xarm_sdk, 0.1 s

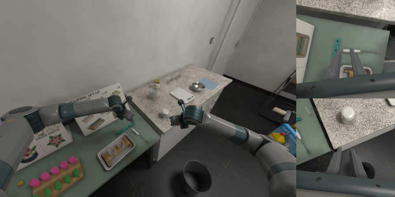R 536 -227 1049, 46 2 -89, 2 -100 -1, 24. L 631 71 1002, 27 -21 -94, -62 -78 0, 26. Base. Head -6 41. Camera 140 -9 1638, 75 -7 -66, -10 -100 0
right.set_servo_cartesian([536.4, -226.9, 1049.1, -179.5, -27.2, 0.8])
right.set_gripper_position(157)
left.set_servo_cartesian([631.1, 70.5, 1001.9, -180.0, -19.9, -38.3])
left.set_gripper_position(172)
base.move(0.0, 0.0, 0.0)
head.move(-5.7, 41.2)

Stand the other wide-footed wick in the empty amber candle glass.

right.set_servo_cartesian([536.4, -227.0, 1049.1, -179.4, -27.2, 0.8])
left.set_servo_cartesian([685.3, 35.7, 1016.3, -179.7, -20.3, -32.9])
